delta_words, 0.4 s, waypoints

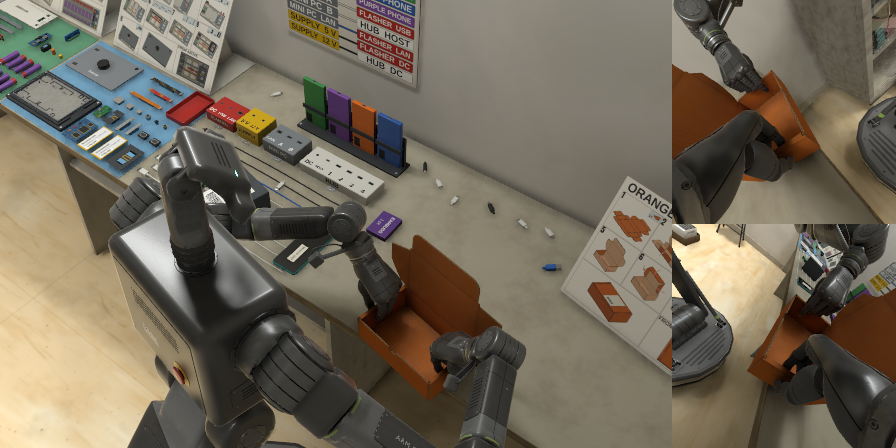R 172 1476 949, -1 100 2, -64 -2 77, 0, tips 15 36 124, 16 56 125, 6 45 63, -10 42 56, -22 42 51. L 38 1476 1109, 1 100 -1, -64 2 77, 0, tips 15 -35 124, 17 -55 125, 6 -45 63, -10 -43 56, -22 -41 51. Base. Camera 2299, -2 73 68, 100 3 0

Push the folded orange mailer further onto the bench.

R right 21 away 98 cw 1 open 1t501513496i502487494m500500500r499500501l501500500 L right 22 down 1 away 100 tipaway 0t501487495i502513494m500500500r500500500l500500500
